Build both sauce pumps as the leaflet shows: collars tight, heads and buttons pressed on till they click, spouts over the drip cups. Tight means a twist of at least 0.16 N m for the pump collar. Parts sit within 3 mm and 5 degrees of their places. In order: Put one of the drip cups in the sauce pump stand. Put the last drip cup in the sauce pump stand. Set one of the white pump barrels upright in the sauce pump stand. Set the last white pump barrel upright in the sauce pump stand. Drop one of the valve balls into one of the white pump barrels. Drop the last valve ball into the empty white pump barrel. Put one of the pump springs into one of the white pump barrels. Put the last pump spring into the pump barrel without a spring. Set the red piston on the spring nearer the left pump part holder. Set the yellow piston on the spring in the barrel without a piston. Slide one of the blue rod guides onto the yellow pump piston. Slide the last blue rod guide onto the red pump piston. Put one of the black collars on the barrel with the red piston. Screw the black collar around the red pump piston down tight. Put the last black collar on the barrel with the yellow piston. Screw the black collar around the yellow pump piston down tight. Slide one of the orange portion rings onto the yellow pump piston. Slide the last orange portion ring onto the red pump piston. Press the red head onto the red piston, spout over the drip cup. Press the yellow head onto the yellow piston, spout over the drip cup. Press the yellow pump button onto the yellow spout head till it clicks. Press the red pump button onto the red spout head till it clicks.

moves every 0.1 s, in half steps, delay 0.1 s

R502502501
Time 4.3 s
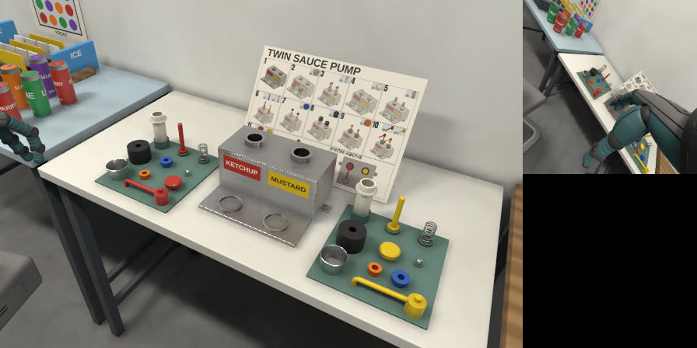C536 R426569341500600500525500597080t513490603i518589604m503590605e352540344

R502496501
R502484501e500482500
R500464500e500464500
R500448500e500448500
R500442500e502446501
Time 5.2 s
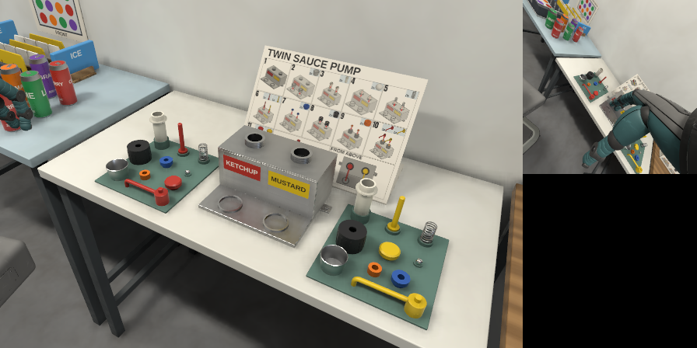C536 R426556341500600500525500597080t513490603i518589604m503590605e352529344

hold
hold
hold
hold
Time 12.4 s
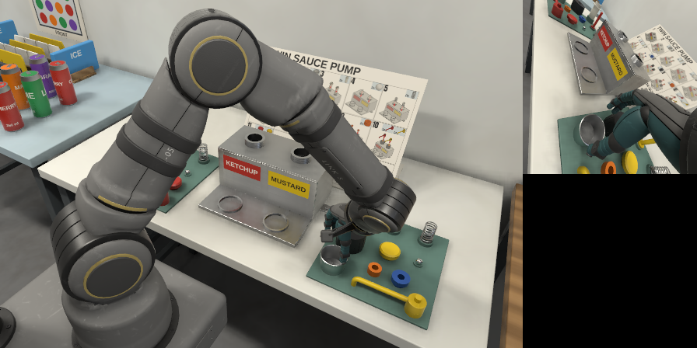C536 R539635380500600500486500599066t513500605i520579605m505579605e488536350

R500544494
R500546497
R500538500
R499528502
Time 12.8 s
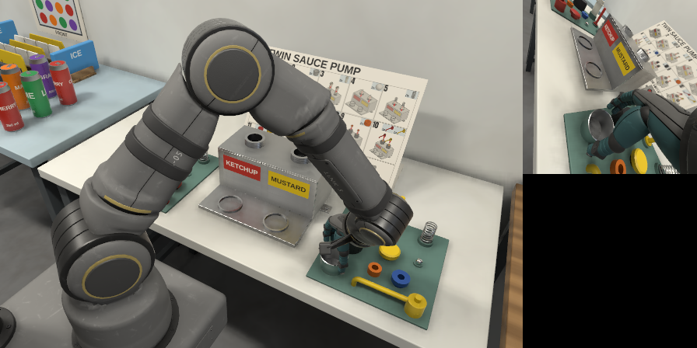C536 R539642379500600500486500599066t513500605i520579605m505579605e492538351

R500516500
hold
hold
hold
Rt500503500i500496500m500497500
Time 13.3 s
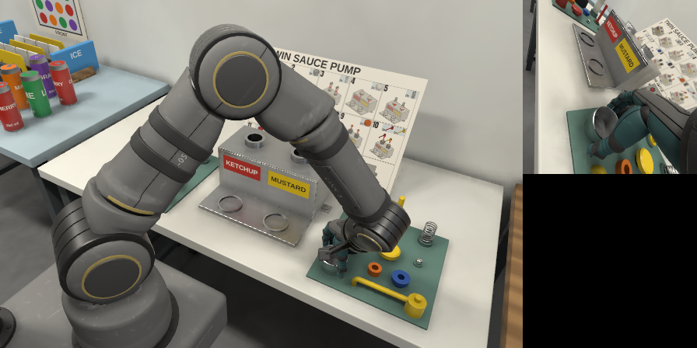C536 R539644379500600500486500599066t513500605i520579605m505579605e493540352

Rt500505500i500494500m500495500
Ri500494500m500495500
Rt500505500i500494500m500495500
Rt500505500i500494500m500495500
Ri500495500m500495500
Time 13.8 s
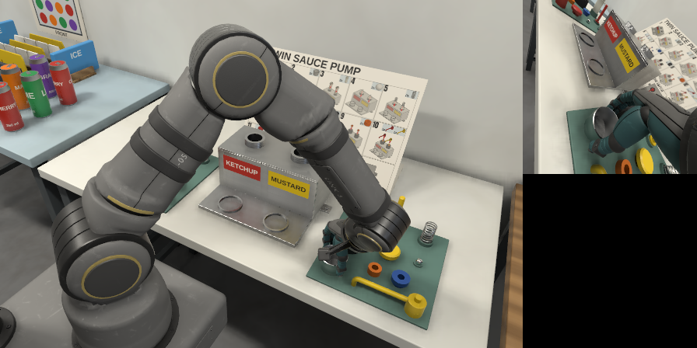C536 R539644379500600500486500599055t513505605i520572605m505573605e493540352

Rt500504500i500495500m500495500
Rt500499500i500500501m500495500
Ri500501500m500495500
Rt500503500i500498500m500499500
Rt500509499i500496499m500499499
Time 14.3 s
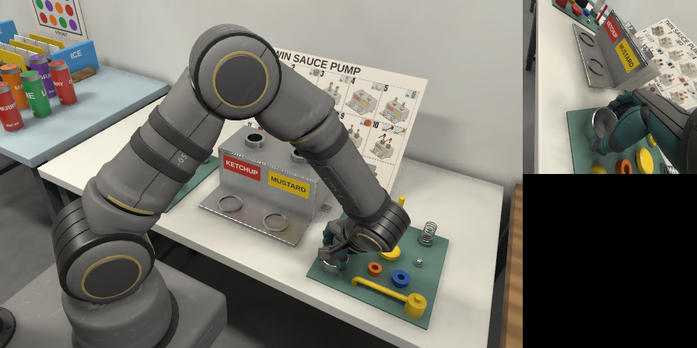C536 R539644379500600500486500599049t513506605i520569606m505567606e493540352

Rt500514499i500494500m500497499
Rm500495499
Ri499493500m500493499
Rt501511499i499493499
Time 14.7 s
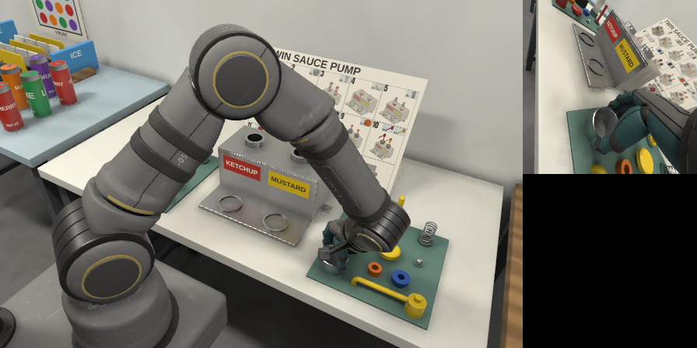C536 R539644379500600500486500599046t512509604i520567606m505567605e493540352

hold
Rt501512499m500494499
hold
R500500500
R499484502500496500500
R493468508500492500500
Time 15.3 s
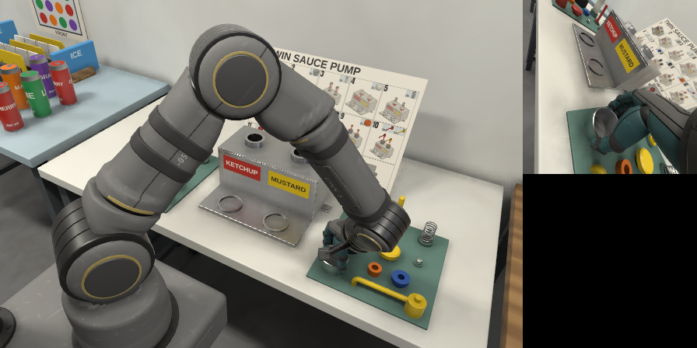C536 R539644379500600500486500599045t513509604i520567605m505567605e493540352

R475460529500480500500
R453464552500470500500
R434474573500460500500
R425480583500456500500
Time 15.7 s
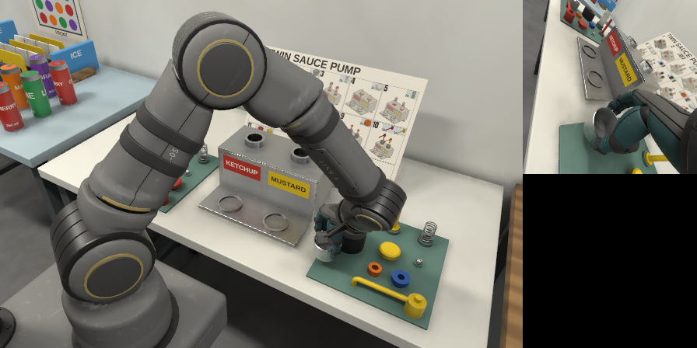C536 R534638385500600500474500597045t513509604i520567605m505567605e489537352

R421490588500454500500
R421494588500454500500
R424504585500454500500
R430510577502458501500
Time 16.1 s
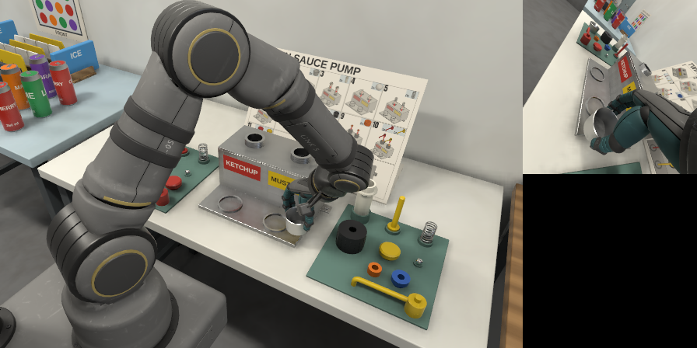C536 R520635399501600500449500586045t513509604i520567605m505567605e484535355

R449524556500470503500
R471532530
R491530511500496500500
R497516503
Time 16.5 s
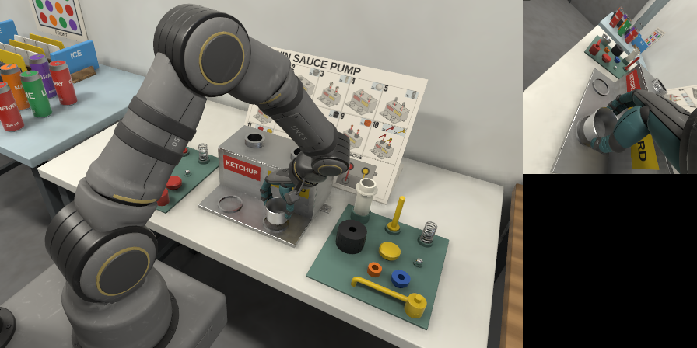C536 R512639408499600500435500576045t513509604i520567605m505567605e484537360

hold
hold
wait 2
R500506500
R498508499
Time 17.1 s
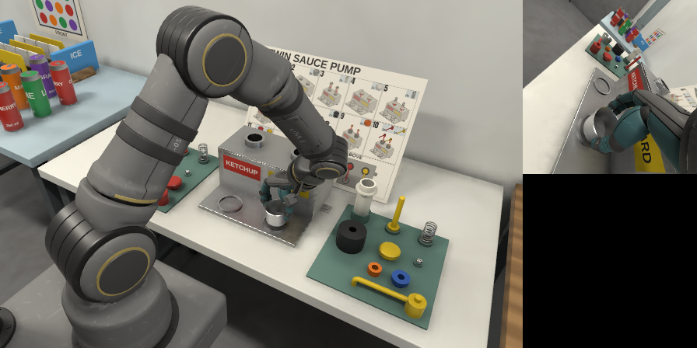C536 R512640409500600500435500576045t513509604i520567605m505567605e485538361

R498512499
R500514500
R500516500
R502516501
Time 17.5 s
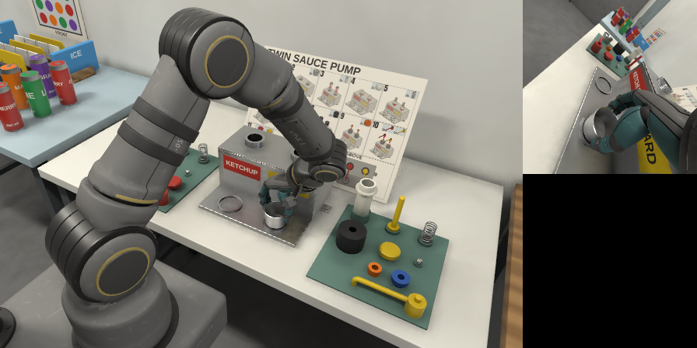C536 R511642409500600500435500576045t513509604i520567605m505567605e485539361

R500512500
hold
hold
hold
Rt501506500i500497500m500497500
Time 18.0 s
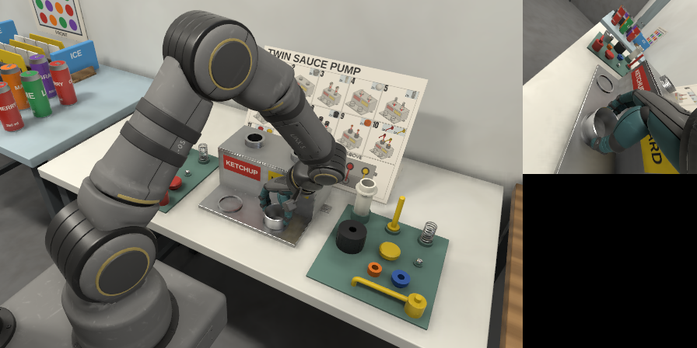C536 R511643409500600500435500576046t513508604i520567605m505567606e486540362

Rt500499500i500499500m500499500
Ri500501500m500501500
Rt500499500i500502500m500502500
Rt500499500i500503500m500503500
Rt500498500i500503500m500503500
Rt500495500i500507500m500507500
Rt500497500
hold
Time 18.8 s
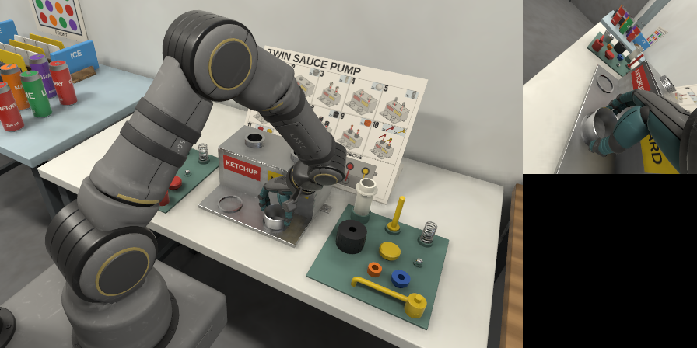C536 R511643409500600500435500576055t513504604i520572605m505572606e486540362

hold
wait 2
R500476500500504500500t500497500i500503500m500503500
R496450502500510500500
R478434510500522500500
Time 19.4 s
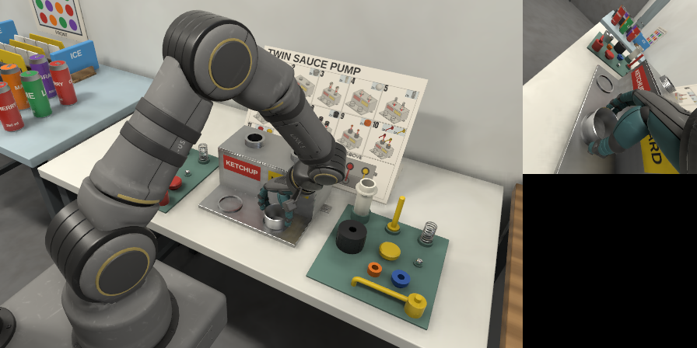C536 R511643409500600500436500577061t513502604i520577605m505576606e486539362

R456438520500534500500
R434450530500542500500
R422462535500544500500
R413476539500546500500
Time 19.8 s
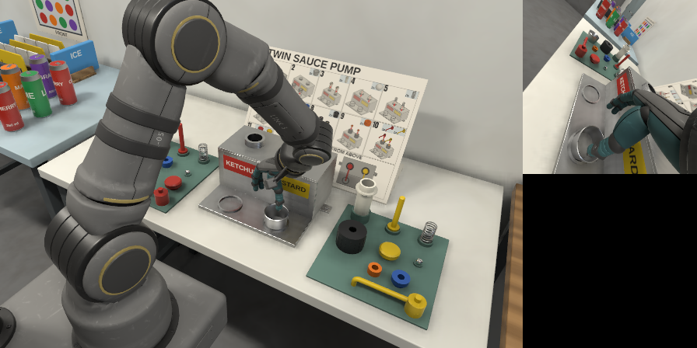C536 R505632411500600500450500587066t513500604i520579605m505578606e476531355

R409484540500546503500
R408490539502546501500
R408492539502546501500
R408496539500546500500
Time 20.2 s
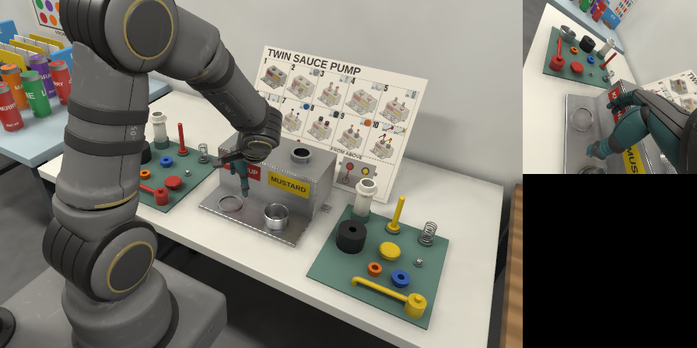C536 R490628418500600500476500597066t513500604i520579605m505578606e465526349

R412498537500544500500
R431500530500534500500
R452500522500524500500
R470502513500516500500
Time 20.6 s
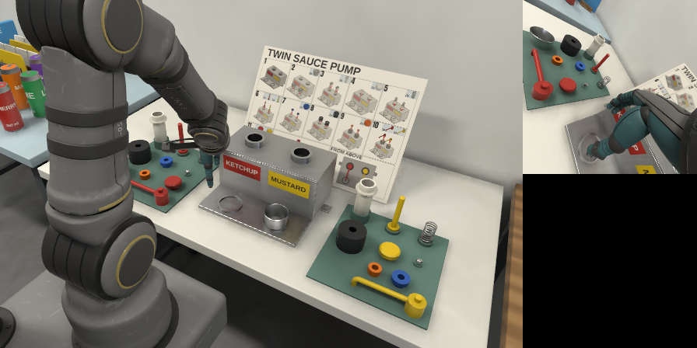C536 R474627424500600500502500600066t513500604i520579605m505578606e459525346

R474502512500514500500
R474504512500512500500
R474504512500514500500e479500509
R474504512499512502500e468502512
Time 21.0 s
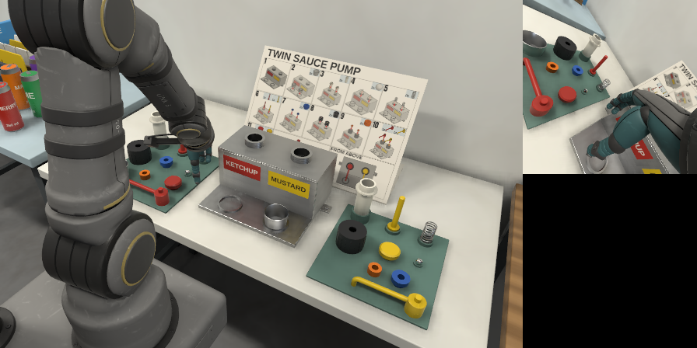C536 R469627427500600500511500599066t513500604i520579605m505578606e458525346

R471504512499514502500e457502513
R470502513500514500500e450504512
R470504513500514500500e445506511
R473502513501514498500e442508508
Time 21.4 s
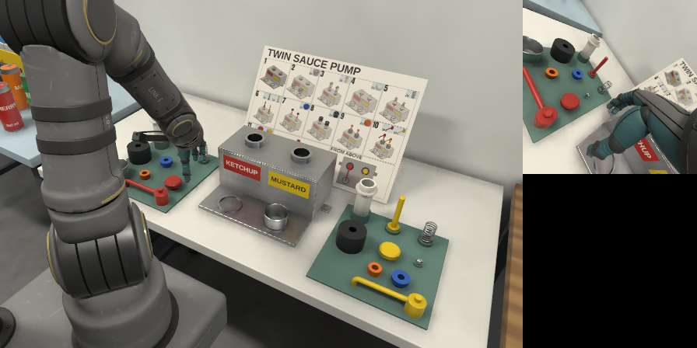C536 R464627428499600499519501598066t513500604i520579605m505578606e451525349

R473504513500514500500
R473502513501514498500
R460504518500522500500
R441506528500532500500
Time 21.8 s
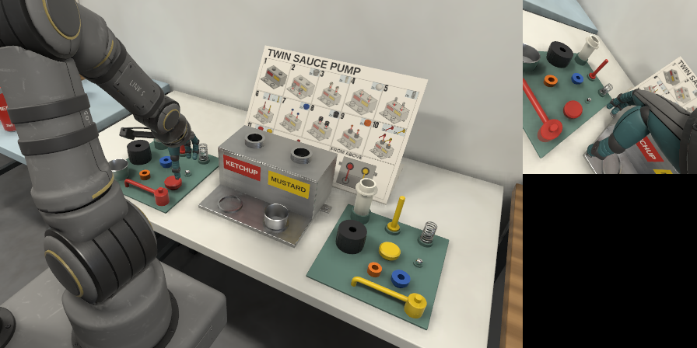C536 R459627431500600500527500596066t513500604i520579605m505578606e441527350

R419506538500542500500e328582499
R408506542501544498500e325610491
R406508541501546498500
R406512541503546500500
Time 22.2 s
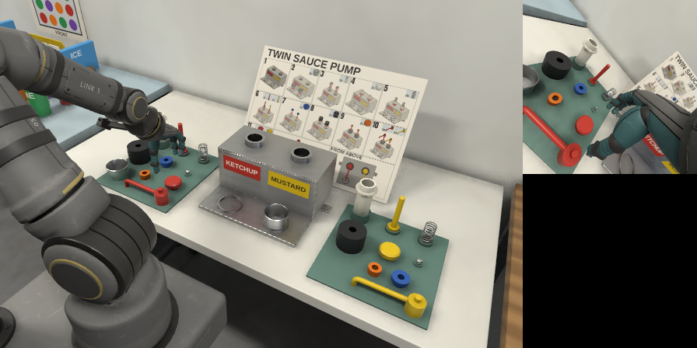C536 R447628436500600499547501588066t513500604i520579605m505578606e415539350

R409516540502546501500
R409516540502546501500
R411518539500546500500
R411520539500548500500
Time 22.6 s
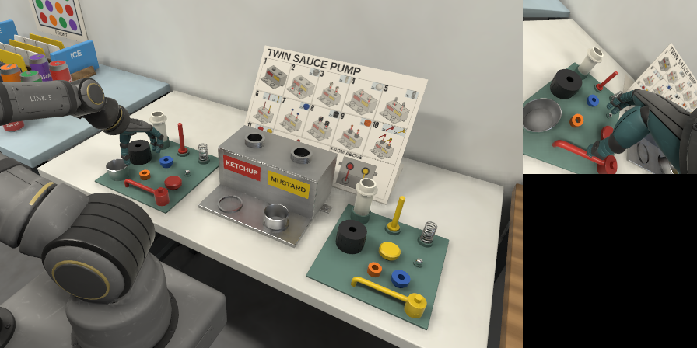C536 R431630443500600500570500572066t513500604i520579605m505578606e397560349

R420524537500542500500
R433526532500536500500
R453522520502522501500
R475514510500512503500
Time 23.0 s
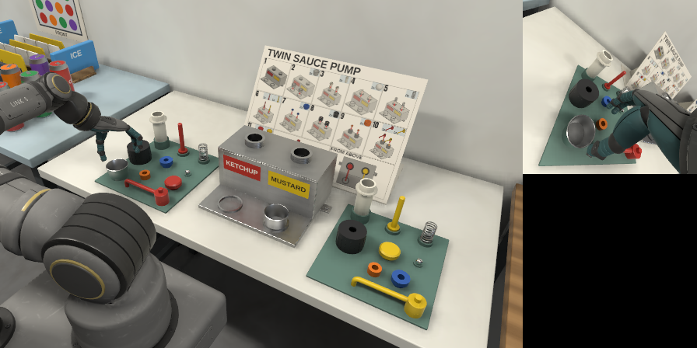C536 R416633450501600500586499551066t513500604i520579605m505578606e394575356

hold
hold
hold
R503516500
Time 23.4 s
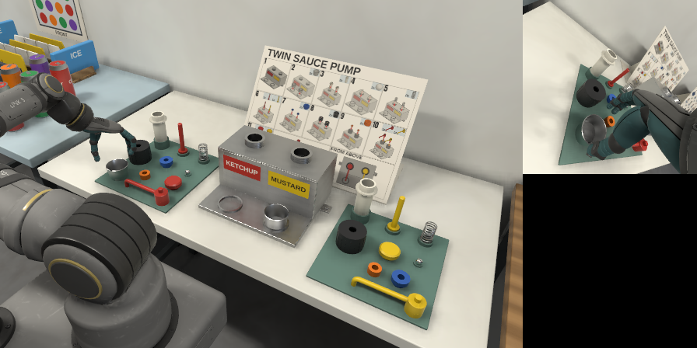C536 R413635451500600500588500547066t513500604i520579605m505578606e394577358

R504532498
R504546498
R501548498
R501540498e497524500
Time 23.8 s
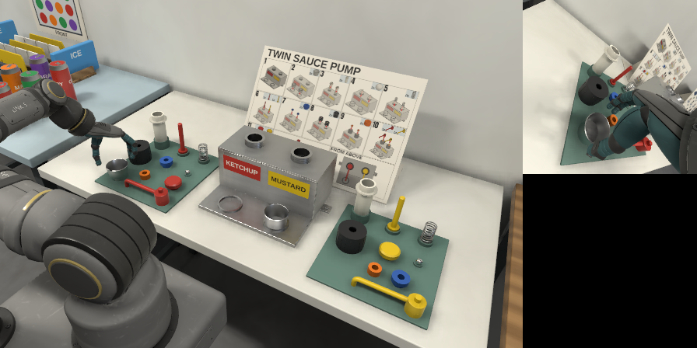C536 R413639451500600500588500547066t513500604i520579605m505578606e394578359

R501528498
R503516500
hold
R502504501
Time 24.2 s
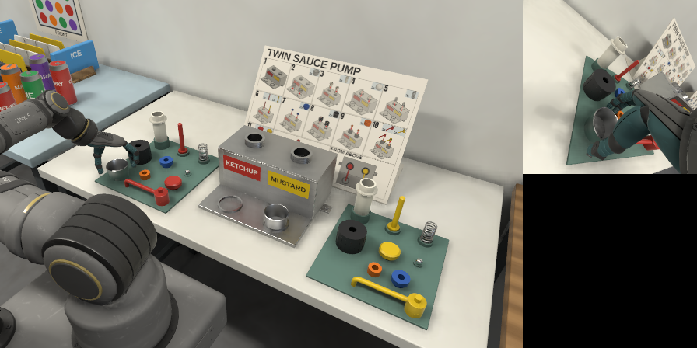C536 R413644451500600500588500547066t513500604i520579605m505578606e394582359

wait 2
Rt500503500i500498500m500498500
Rt500506500i500495500m500495500
hold
Rt500505500i500495500m500495500
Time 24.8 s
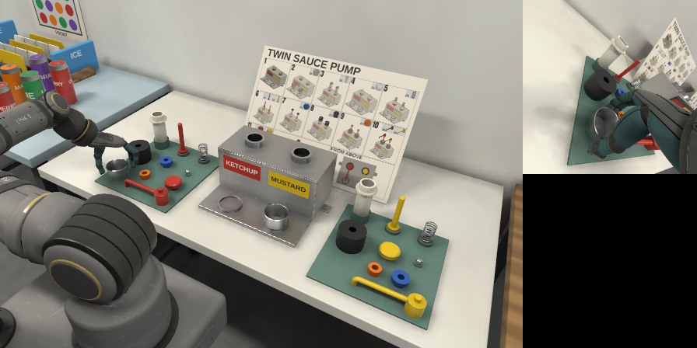C536 R413645451500600500588500547059t513504604i520575605m505575606e394582359

Rt500505500i500495500m500495500
Rt500505500i500495500m500495500
Rt500505500i500495500m500495500
Rt500505500i500495500m500495500
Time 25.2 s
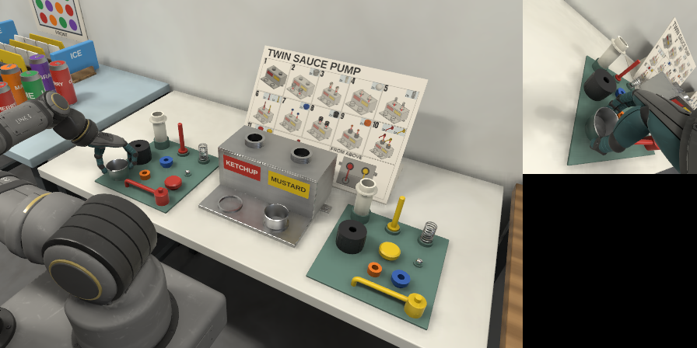C536 R413645451500600500588500547048t513509604i520569605m505569606e394582359

Rt500502500i500499500m500499500
Rt500507500i499498500m500498499
Rt501511499i499497499m500496498
Rt501512499i499496500m500495499
Rt501512499i500494500m500494499
hold
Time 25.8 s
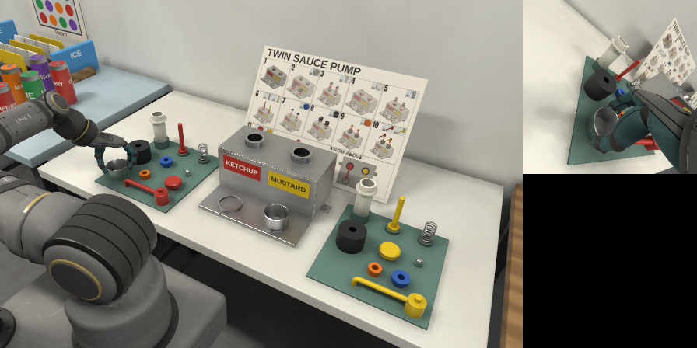C536 R413645451500600500588500547046t513510604i520569605m505569605e394582359

hold
R503482500t500511499i499494499
R508464497501502498500
R533452486501504498500
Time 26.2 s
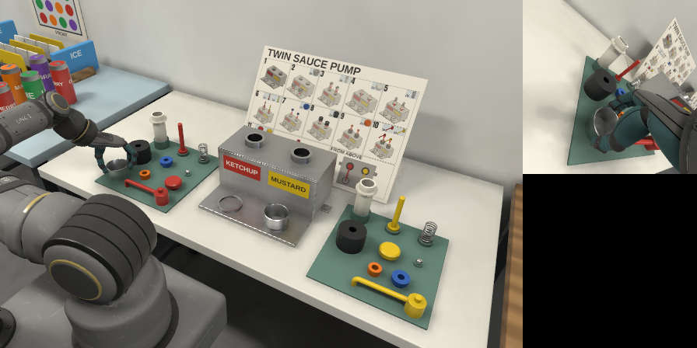C536 R413644451500600500588500547045t513510605i520568606m505568605e394582359

R562454474500508500500
R594464462500512500500
R613474455498514499500e500466482
R621484452498516499500e502472489
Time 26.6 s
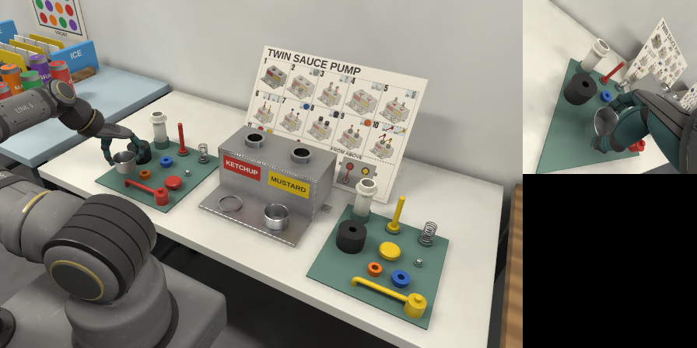C536 R422636447500600501590500543045t513510605i520568605m505568605e394576356

R626492450498516499500e505474497
R626496450500516500500e509474502
R626500450500514500500e512474510
R624502452500514500500e515476519
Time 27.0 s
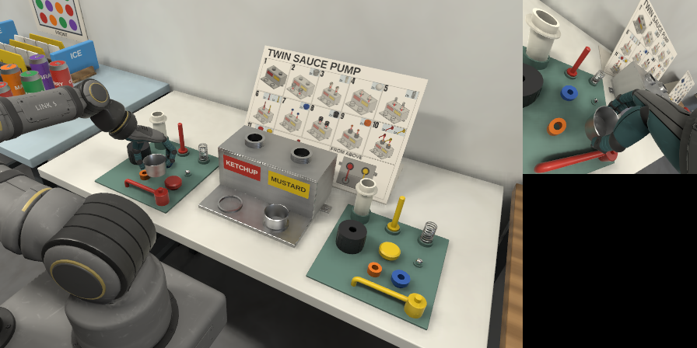C536 R443633439500600500594500535045t512510605i520568605m505568605e395570354

R626504450498514499500
R624508452498516499500
R624512452498516499500
R616518455500514500500
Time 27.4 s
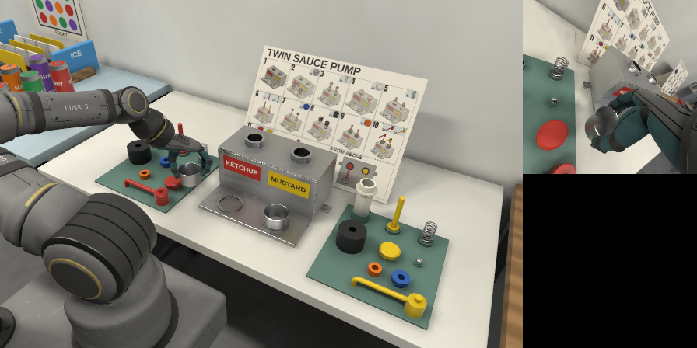C536 R465634430500600500596500527045t512510605i520568605m505568605e398566359

R603522457501512498500
R572530469501508498500
R541532483
R515526495
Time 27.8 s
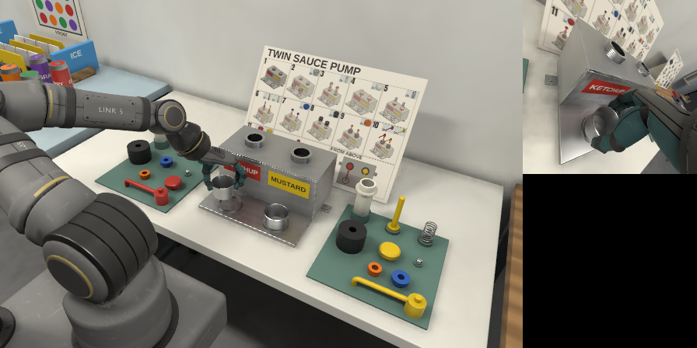C536 R483637423500600500598500519045t512510605i520568605m505568605e404562366

R506514500
hold
hold
R500502500
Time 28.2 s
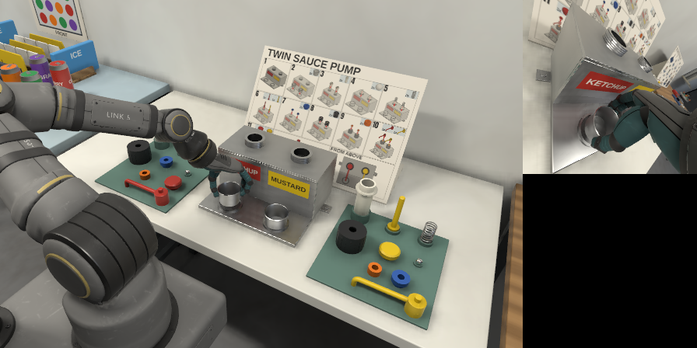C536 R485640423501600500598499519045t512510605i520568605m505568605e405562368

hold
R500506500
R500508500
R500512500
R500514500
R502516501e500510506
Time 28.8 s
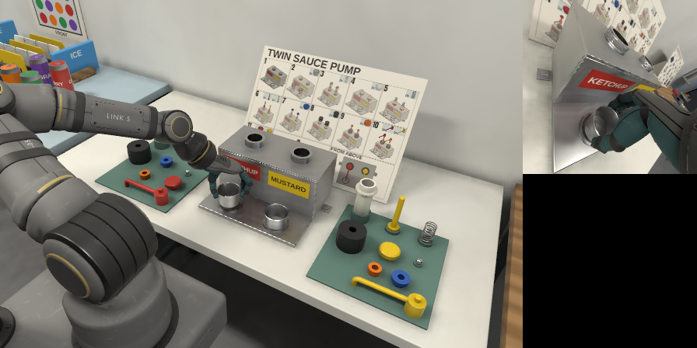C536 R485641423501600500598499519045t512510605i520568605m505568605e405563368

R502516501e500510506
R502512501e499510504
Rt501512499i500494500
hold
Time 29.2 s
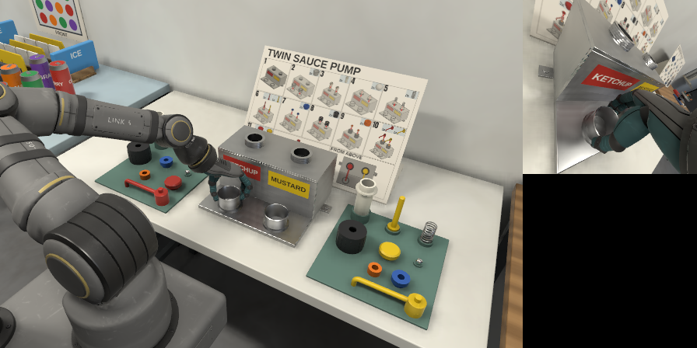C536 R485643423500600500598499519045t512510605i520568605m505568605e405564369

hold
Rt501507500i499496500m500497500
Rt500501500i500499500m500499500
Rt500499500i500501500m500501500
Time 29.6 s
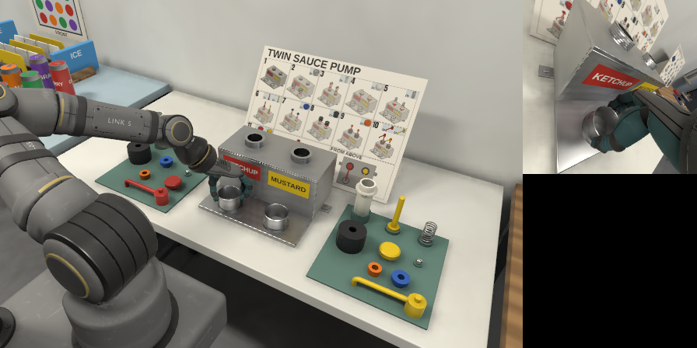C536 R485644423501600500598499519045t513510605i520568606m505568605e405564369

Rt500499500i500502500m500502500
Rt500498500i500502500m500502500
Rt500498500i500503500m500503500
Rt500494500i500506500m500506500
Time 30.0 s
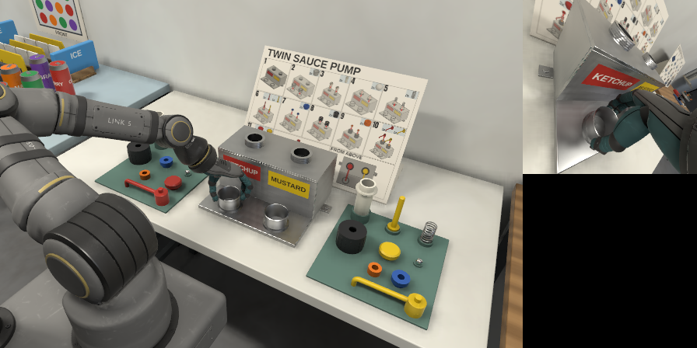C536 R485644423501600500598499519050t512508605i520571606m505570605e405564369

Rt500495500i500505500
hold
hold
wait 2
R500478497500498500500
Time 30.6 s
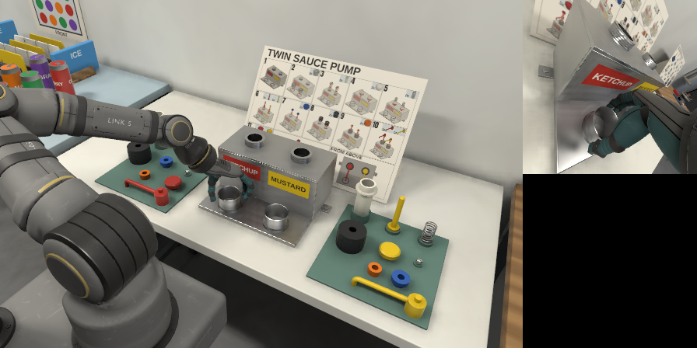C536 R485644423501600500598499519060t512503605i521576606m505576605e405564369

R500450494500494500500
R507418482500484500500
R519404469500474500500
R550404458499466502500
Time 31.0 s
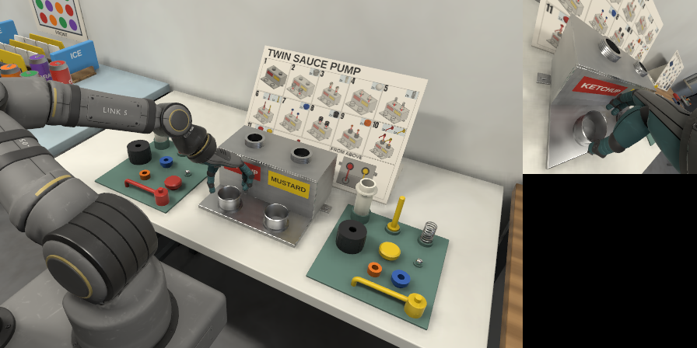C536 R485634421501600501597499524060t512503605i521576606m505576605e405560366

R579414455499464502500
R608434458499462502500
R621452465500462500500
R631468471498462499500
